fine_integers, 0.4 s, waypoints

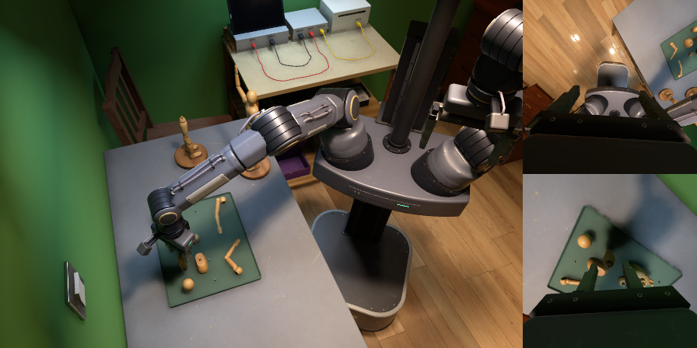R 546 -491 96, 0 0 -100, -21 -98 0, 45. L 371 72 547, 0 0 -100, 0 -100 0, 110. Base. Camera 971 -83 1088, -60 -23 -77, -35 94 -1
54605,-49121,9594,31209,-3251,2,4520,37087,7183,54695,-31410,-2,25,11000,0,0,0

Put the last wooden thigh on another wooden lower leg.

54664,-49089,4971,31207,-3237,12,4520,37065,7176,54716,-31417,-9,22,11000,69,24,9
